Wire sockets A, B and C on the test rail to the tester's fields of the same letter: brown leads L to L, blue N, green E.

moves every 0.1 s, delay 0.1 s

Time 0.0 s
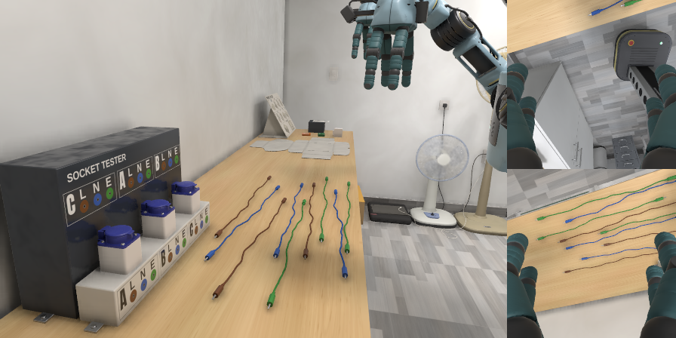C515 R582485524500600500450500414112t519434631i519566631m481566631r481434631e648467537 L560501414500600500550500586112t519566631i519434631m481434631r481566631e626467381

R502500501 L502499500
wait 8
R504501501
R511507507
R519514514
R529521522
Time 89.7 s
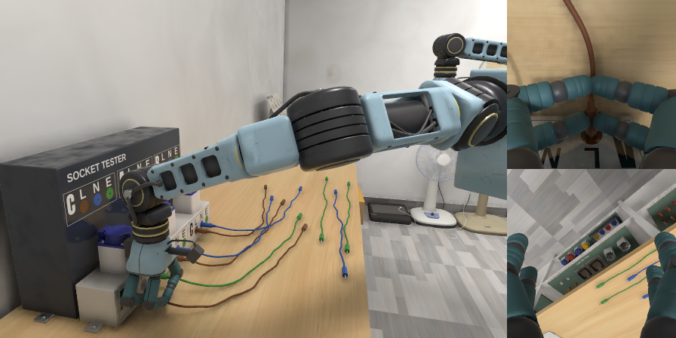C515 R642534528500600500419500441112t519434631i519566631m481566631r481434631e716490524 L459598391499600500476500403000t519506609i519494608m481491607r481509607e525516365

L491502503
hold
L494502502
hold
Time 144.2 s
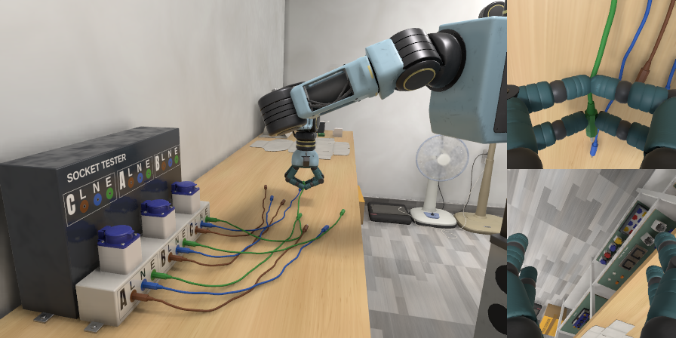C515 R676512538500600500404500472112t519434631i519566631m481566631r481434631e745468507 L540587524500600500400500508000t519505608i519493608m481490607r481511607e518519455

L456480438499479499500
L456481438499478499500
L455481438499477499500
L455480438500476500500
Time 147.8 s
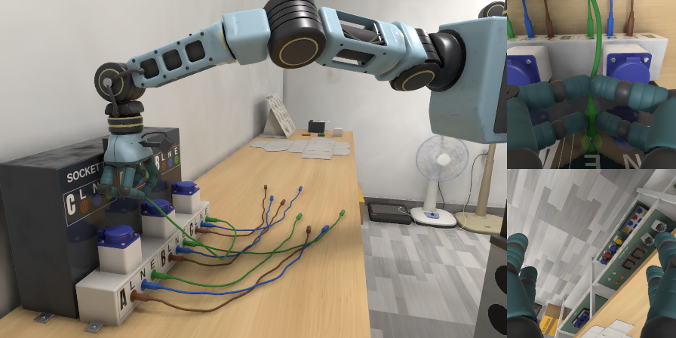C515 R676511538500600500404500472112t519434631i519566631m481566631r481434631e745468507 L446557413503600499473499404000t519505608i519493609m481490607r481511607e518481407

L496499501
hold
hold
hold
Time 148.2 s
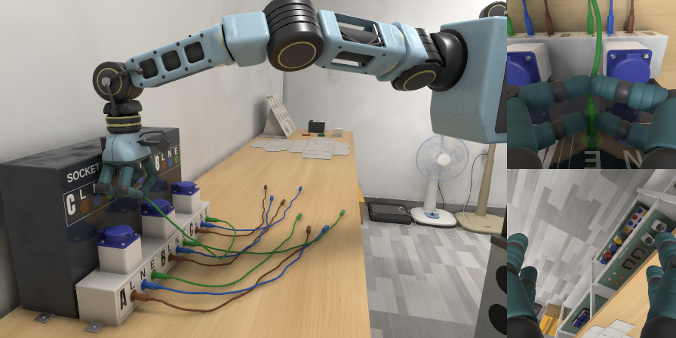C515 R676511538500600500404500472112t519434631i519566631m481566631r481434631e745468507 L445557413503600499473499404000t519505608i519493609m481490607r481511607e517482409

Lt500490492i500515487m500514490r500486489
Lt500486487i500521479m500519482r500481482
L498501500t500486486i500521477m500520481r500480480
L496501501i500521477
L494501501
L493502502
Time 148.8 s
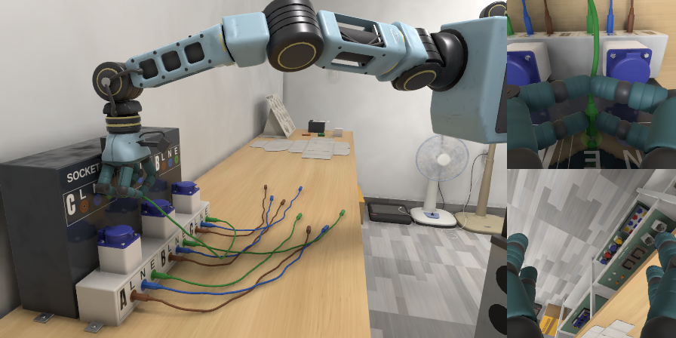C515 R677511538500600500404500472112t519434631i519566631m481566631r481434631e745468507 L444557413502600499473499404000t519505608i519494608m481490607r481510607e517483409

L493502502t500486487
L493502502
L491502502
L491502502
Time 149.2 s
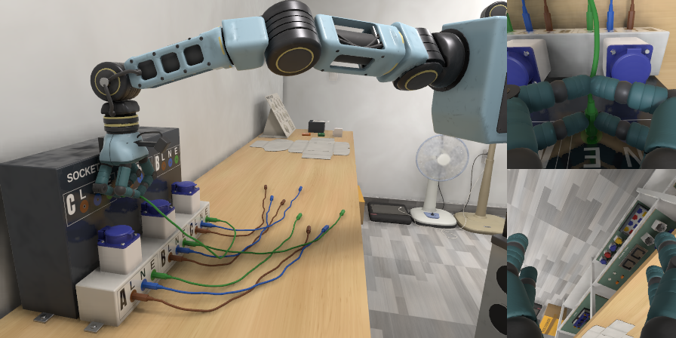C515 R677512537500600500404500472112t519434631i519566631m481566631r481434631e745468507 L443557413502600499473499404000t519505608i519494608m481490607r481510607e516485411

L490502503
Lr500481482
L493503502
hold
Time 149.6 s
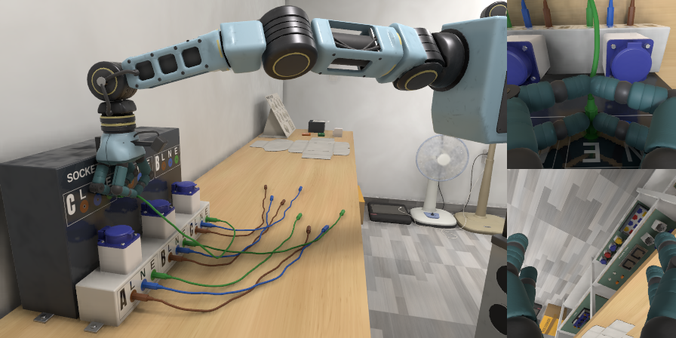C515 R677512538500600500404500472112t519434631i519566631m481566631r481434631e745468507 L442557414502600499474499404000t519505608i519494608m481491607r481509607e515486413

L498503501
L502503500
L504502499
L505502499
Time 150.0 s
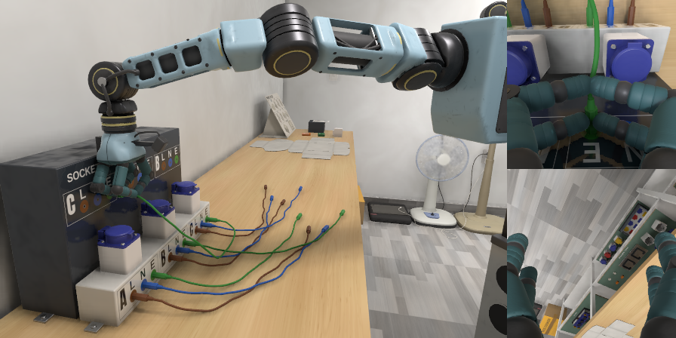C515 R677511538500600500404500472112t519434631i519566631m481566631r481434631e745468507 L442557414501600499474499404000t519505608i519494608m481491607r481509607e515485412

L503502500
L500502501
L499502501
hold
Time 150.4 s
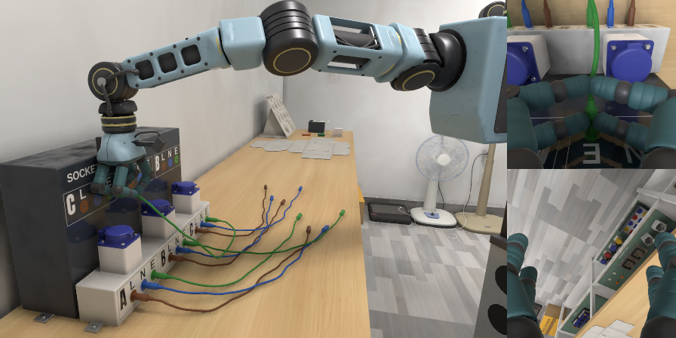C515 R676512538500600500404500472112t519434631i519566631m481566631r481434631e745468507 L442557414502600499474499403000t519505608i519494608m481491607r481509607e516484411

hold
hold
L501502500r500482482
L502501500t500493492i500514485m500513488r500488488
L504491499t500507499i500498496m500499498r500502498
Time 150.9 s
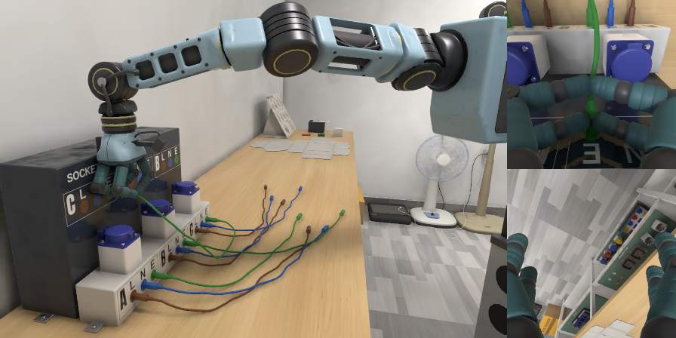C515 R676511538500600500404500472112t519434631i519566631m481566631r481434631e745468507 L442557414502600499474499403000t519505608i519494608m481491607r481509607e515485412

L508481498500501499500t500517501i500485500m500488502r500513502
L521472496500505500500t500518503i500482502m500485503r500515503
L536471497501509500500t500514502i500484503
L551482508501515500500t500505501m500493502r500506502
